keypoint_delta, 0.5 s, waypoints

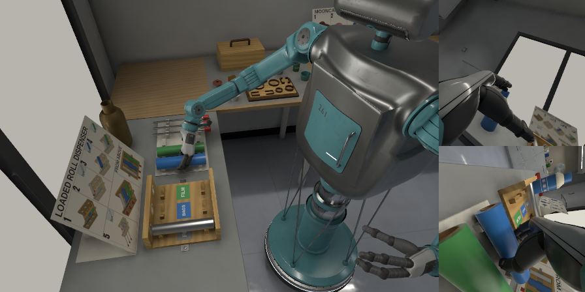R -187 845 758, -49 87 -2, 13 5 -99, 43, tips 15 19 124, 21 76 125, 4 77 125. L 300 597 282, -86 7 50, 48 43 77, 96, tips 15 12 123, 21 -106 124, 4 -106 125. Base. Camera 1660, -3 71 70, 100 4 0

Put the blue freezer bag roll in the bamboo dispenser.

R500458500502502485498500515t501512498i500491499m500495499 L500500500 B500500500
